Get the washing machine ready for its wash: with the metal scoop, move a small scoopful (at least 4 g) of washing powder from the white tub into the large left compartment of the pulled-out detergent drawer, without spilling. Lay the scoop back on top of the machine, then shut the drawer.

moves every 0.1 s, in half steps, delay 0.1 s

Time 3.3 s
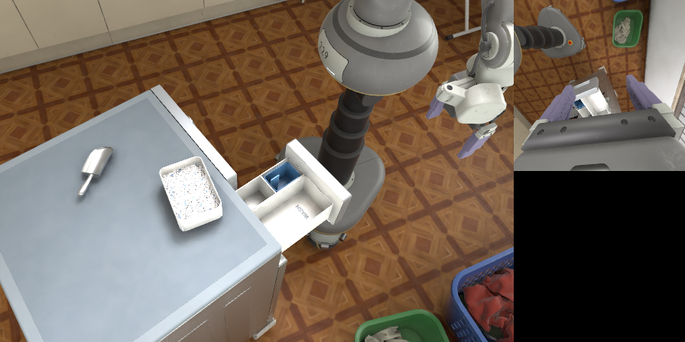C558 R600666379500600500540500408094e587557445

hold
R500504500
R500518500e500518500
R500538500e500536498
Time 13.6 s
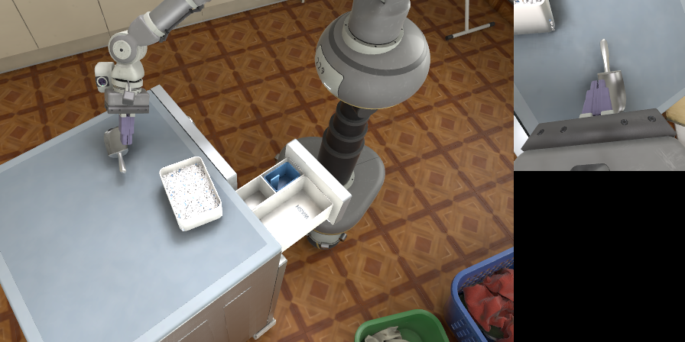C558 R425716405490583446414465463001e502628461

R547500565500436498500
R550500567500436498500
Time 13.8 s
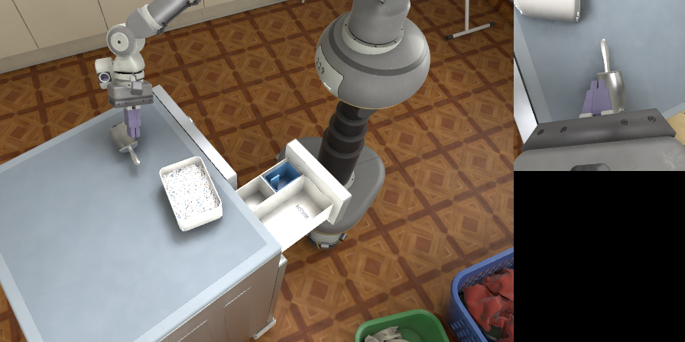C558 R429716410500583445422466448001e501628465

R550500569500436498500
R550500569500436498500
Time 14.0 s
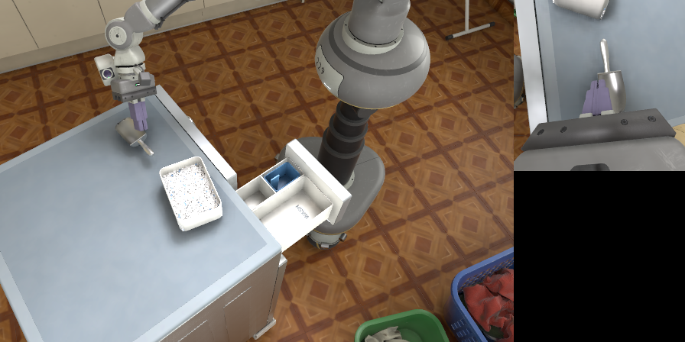C558 R433716415511583446433466434001e499629468

R548500569500438498500
R542508560500448498500
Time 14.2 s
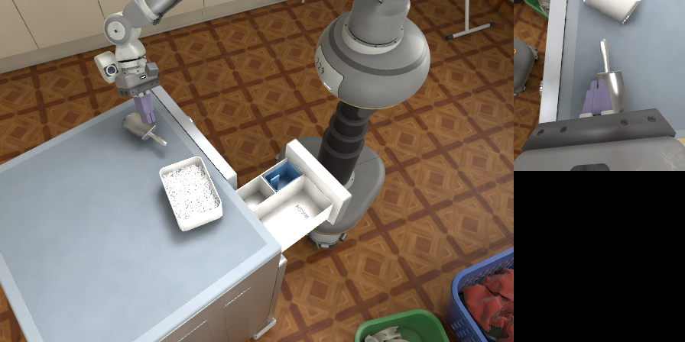C558 R437716421520583448446465423001e499630471

R531520546500462498500
R521524528502476498500
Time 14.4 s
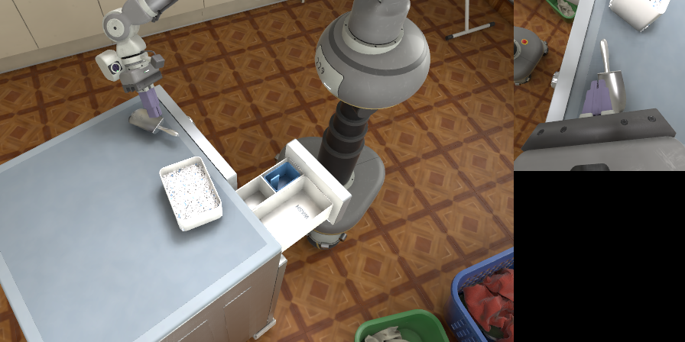C558 R440716426528583452458465416001e498630473

R511518514
R505508505
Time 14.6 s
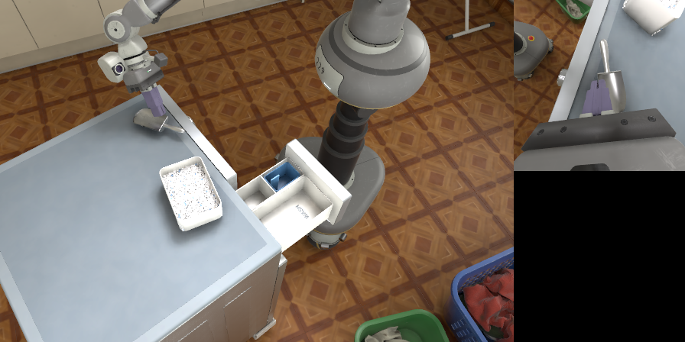C558 R442719428532583454463466413001e497633474

hold
R500500500
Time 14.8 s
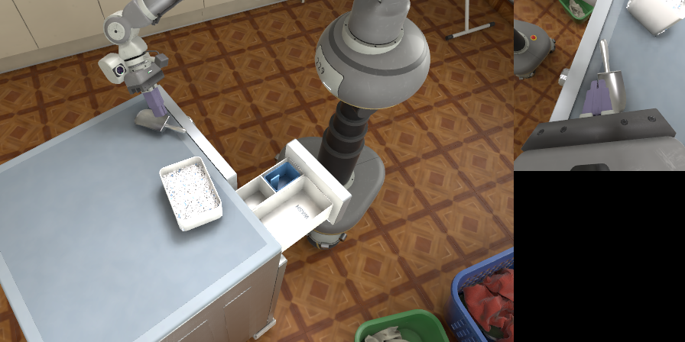C558 R442719429532583455464466413001e497633474

hold
R500500500498500500521
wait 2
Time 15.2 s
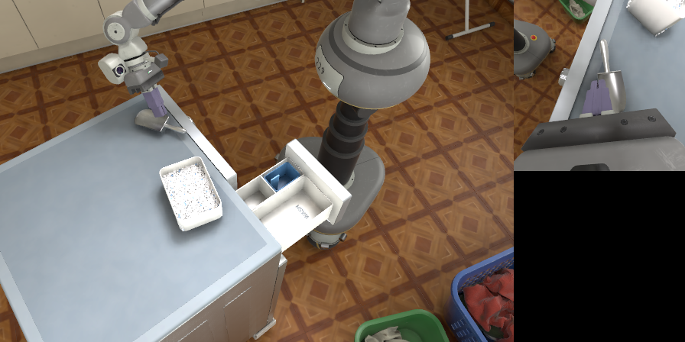C558 R442719429532583454464466413001e497634474

hold
hold
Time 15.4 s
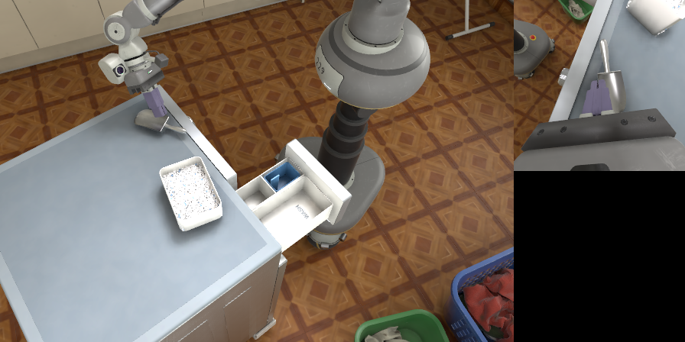C558 R442719429532583454464466413001e497634474

hold
R498494502
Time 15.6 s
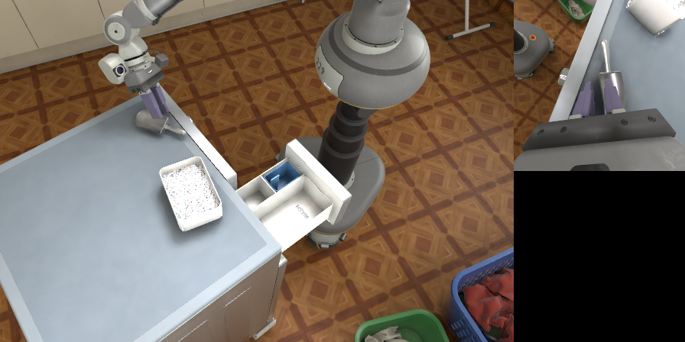C558 R442719429532583454464465413022e497634474

R492476512
R486452521502500502500
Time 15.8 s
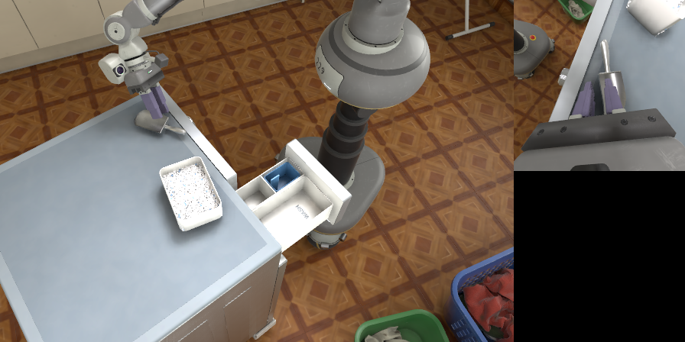C558 R442719429532583454464465413022e497634474

R485418524
R491396516507500505500
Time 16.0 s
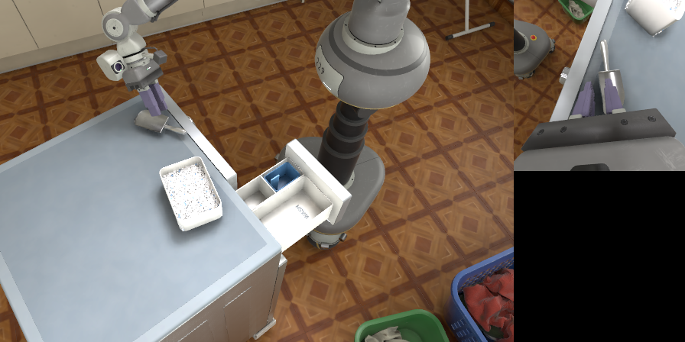C558 R441716430532583454464466413022e497632475

R506416499520502516500
R522452481535504529500
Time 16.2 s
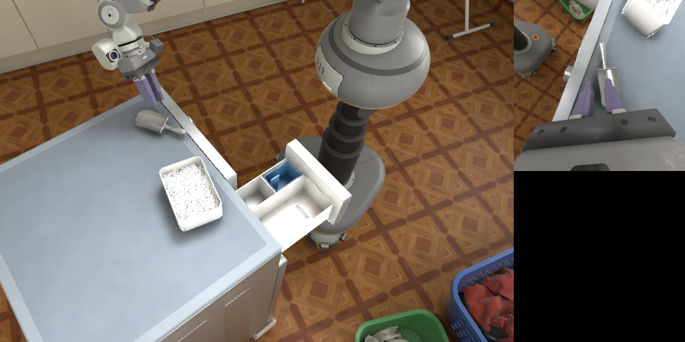C558 R440708432531584455465466413022e498628476

R534490468546504539500
R539506463551504544500
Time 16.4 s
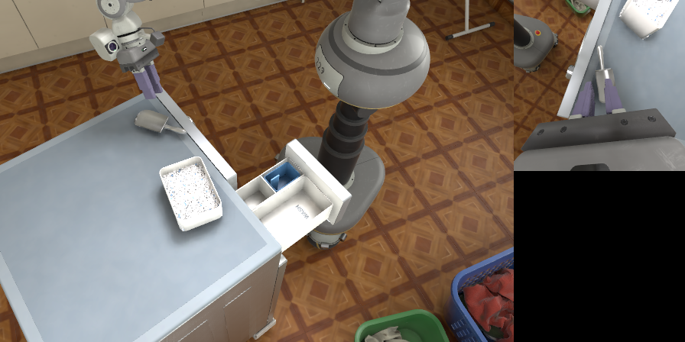C558 R441703431525589462466471411022e502618473

R537514465553504546500
R537514465553504546500
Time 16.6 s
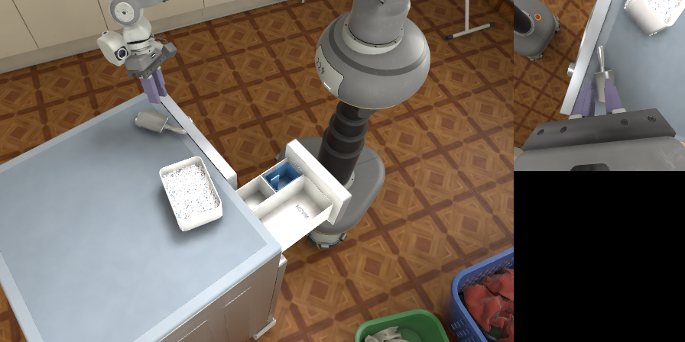C558 R444703428513596474467480408022e508609465

R537514465553504546500
R537512465553504546500
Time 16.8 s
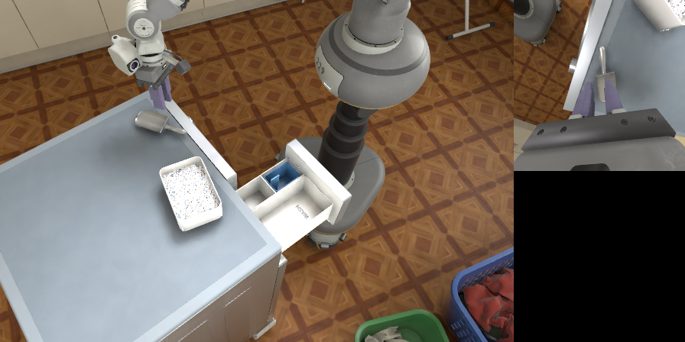C558 R447705425500599489468490406022e516603456

R537510465551504544500
R535508465548504543500
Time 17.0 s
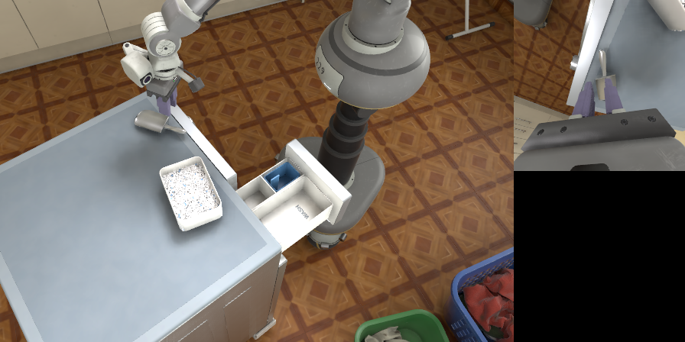C558 R450706423487599504467500405022e524601445

R530506469541504536500
R523504476533504529500
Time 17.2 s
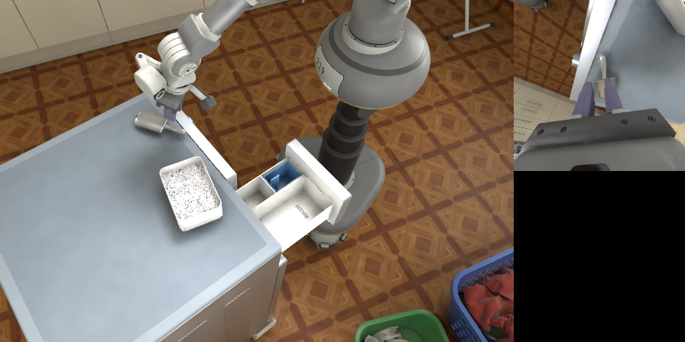C558 R453707420476595517466508406022e532602435

R513502485520502518500
hold
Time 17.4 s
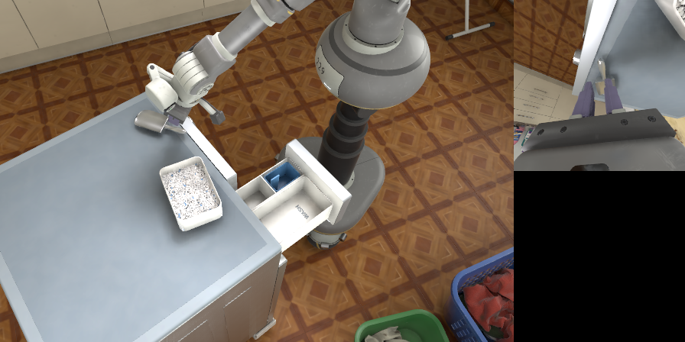C558 R455707417467591527463514408022e539605427

R502500500505500503500
hold
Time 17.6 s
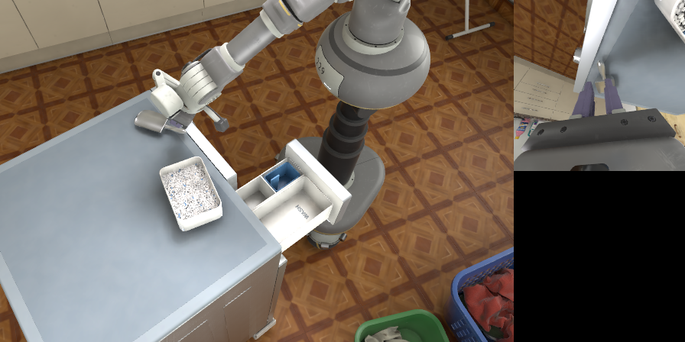C558 R456707417464588531462517409022e542607424

hold
R498520500500498500508
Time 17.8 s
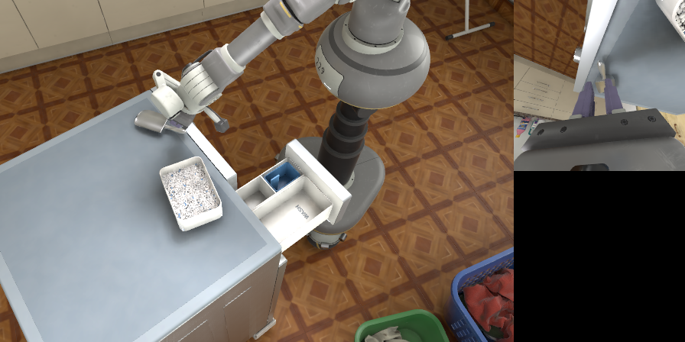C558 R456707417464588532462517409022e542607423

R495540503
R493560506500496500500
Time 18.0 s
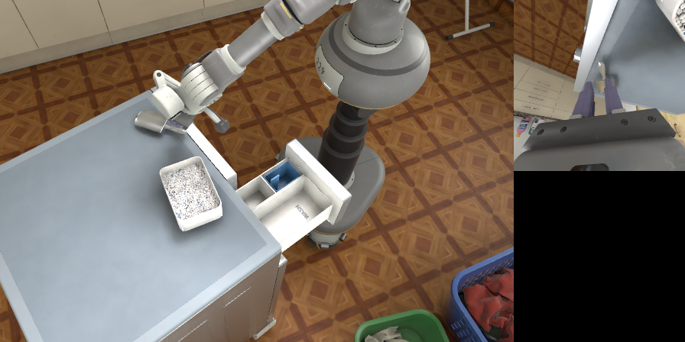C558 R456708417464588532463517409022e542608423

R491566506
R493560506
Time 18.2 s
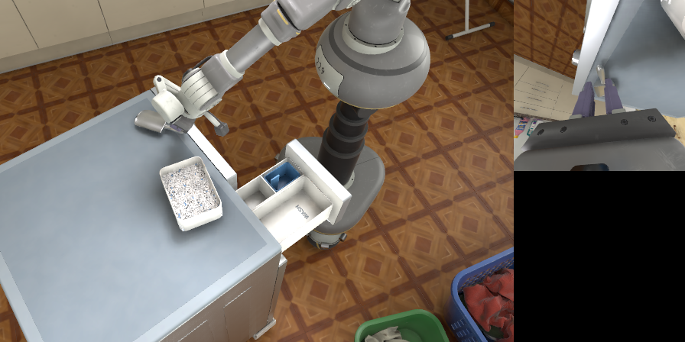C558 R455712417464588531463518409022e541611422

R493548506
R497530503
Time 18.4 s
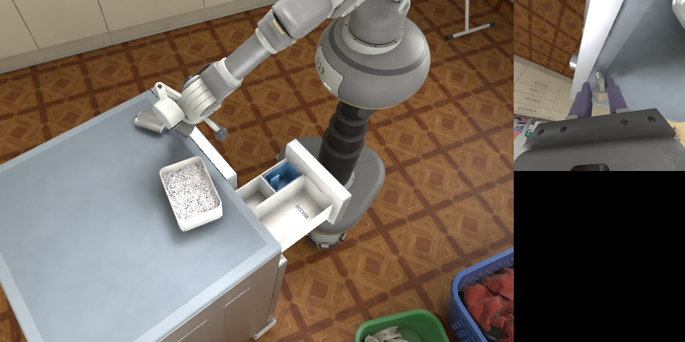C558 R455718418463588531464518408030e539614421

hold
hold
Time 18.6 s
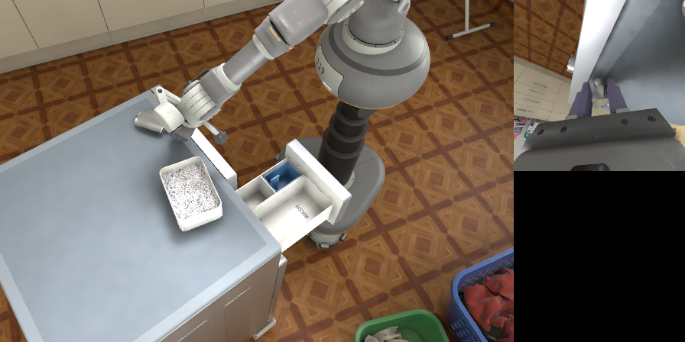C558 R454721418463588531464518408030e538617421

hold
R500498500500500500470
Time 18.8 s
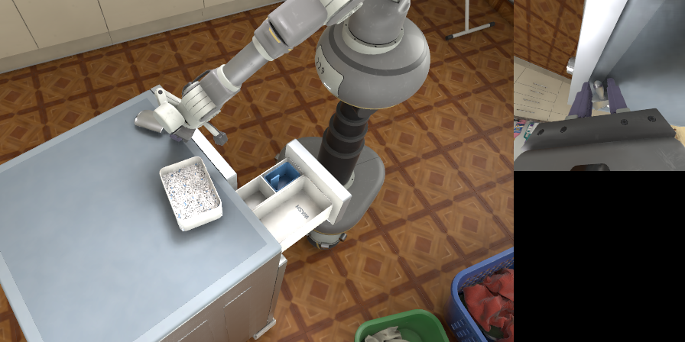C558 R454722418463588531464517408030e538617421

hold
hold
hold
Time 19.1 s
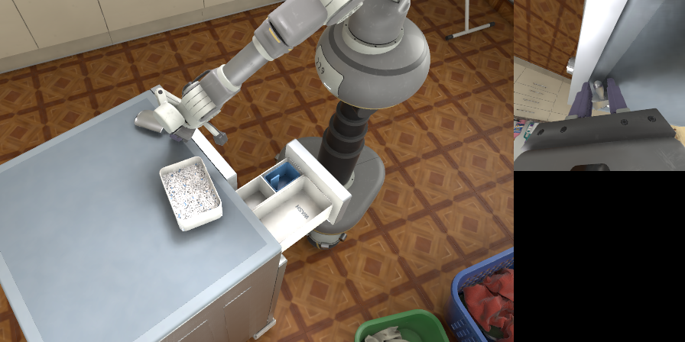C558 R454722418463588531464518408022e538617421

R500500502
hold
R500496502
R502474500
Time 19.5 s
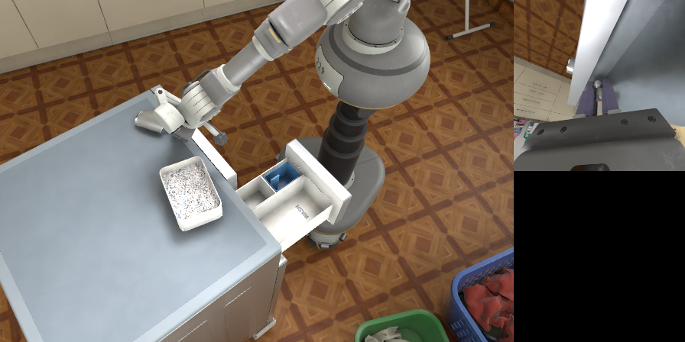C558 R454722418463588531464518408014e538617421

R505446495498498498500
R518418478492494492500
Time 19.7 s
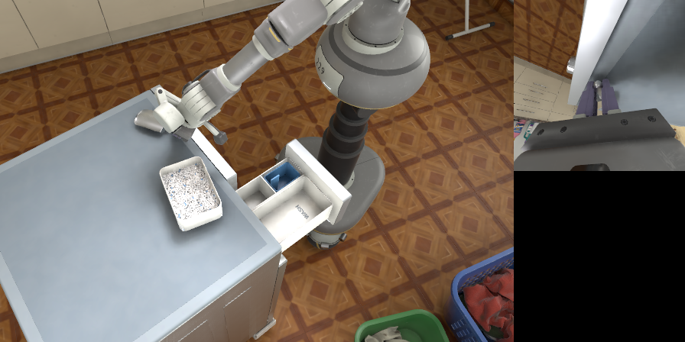C558 R454721418463588531464518408014e538616421

R536404457484488483500
R557408432474482473500
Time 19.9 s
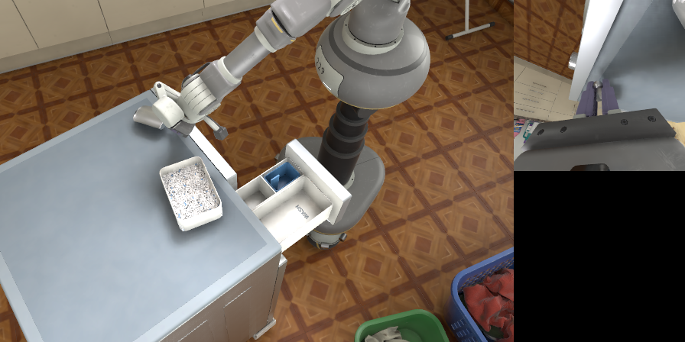C558 R455715417464589529465517408014e539611423

R575418414465476463500
R585424401458472458500
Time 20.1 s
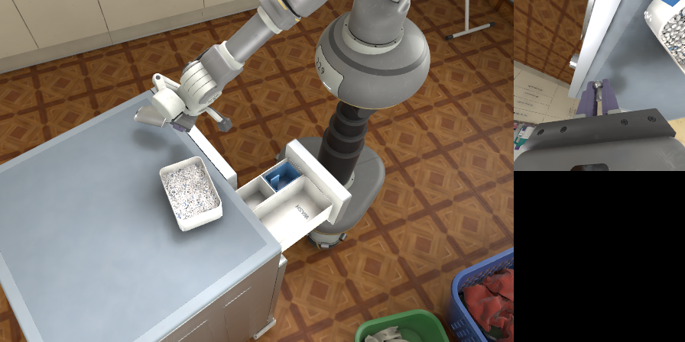C558 R459707412468592522471513405014e540603427

R587426395456470457500
R589426394453470455500
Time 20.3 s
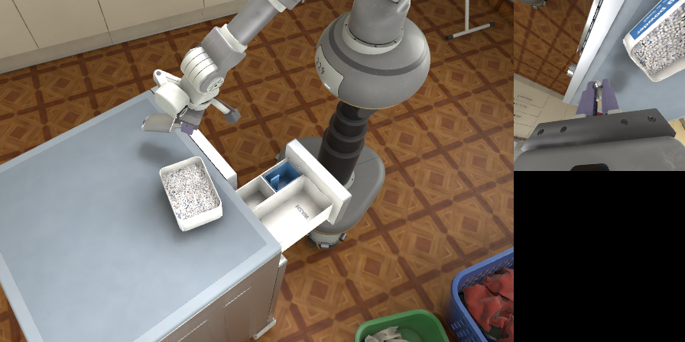C558 R466701404478597510479505402014e539597434

R591426394455470455500
R592424396455470455500
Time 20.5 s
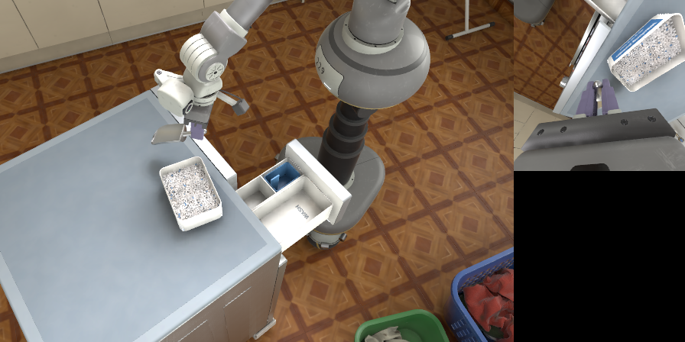C558 R473695396490599496488495401014e538592440

R590422396455470455500
R584426399455474453500
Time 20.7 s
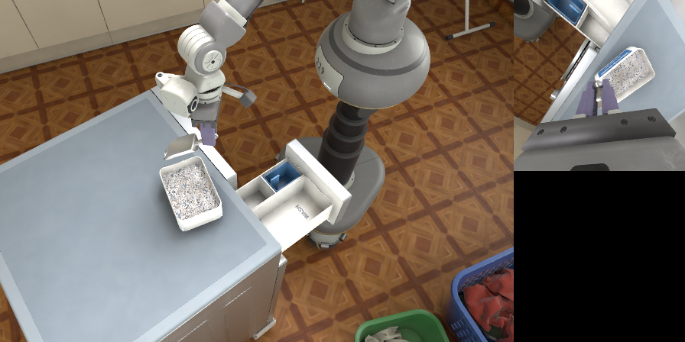C558 R481689387503599484495484401014e536590444

R569434407458482450500
R538456424467496446500
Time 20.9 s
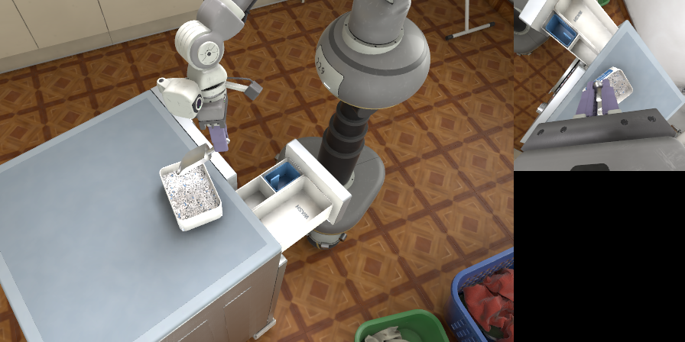C558 R489682378518595473500472404014e534590447

R508478445478508446500
R488496466487514452500
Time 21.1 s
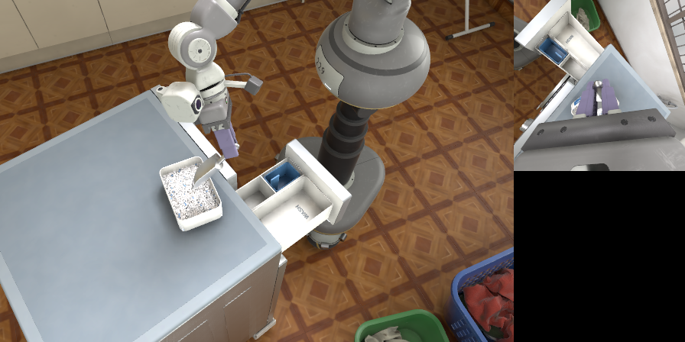C558 R493678371532588464499463407014e530593447

R481502480492514463500
R486502491495510479500
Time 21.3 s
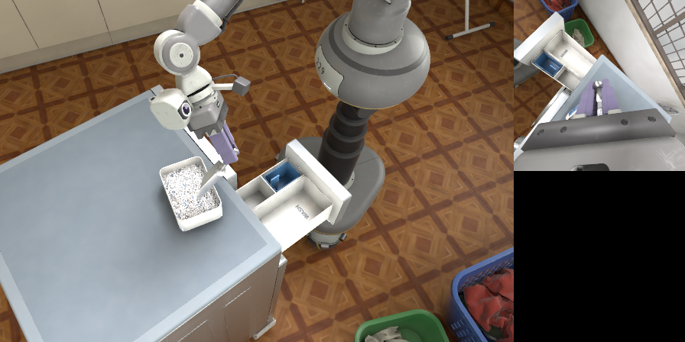C558 R493677368544580460489460409014e524600447

R493502495498506490500
hold
